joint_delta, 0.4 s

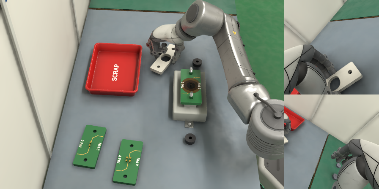R joints 103 63 -61 115 -96 94 -105, 509 -107 224, 0 0 -100, 100 0 0, 104, tips 9 -10 133, 25 112 135, 7 113 135, -11 113 131. L joints 67 58 -61 117 56 -71 56, 667 150 27, 0 0 -100, -94 34 0, 35, tips 14 -24 134, 25 -76 135, 7 -76 135, -11 -46 60. Torso joints 516. Camera 548 1048 883, 14 -64 -75, -98 -21 0

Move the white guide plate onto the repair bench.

R500500500500500500500500t500500500 L488497497499486507502485t499486497i499507499m499507498r500500500
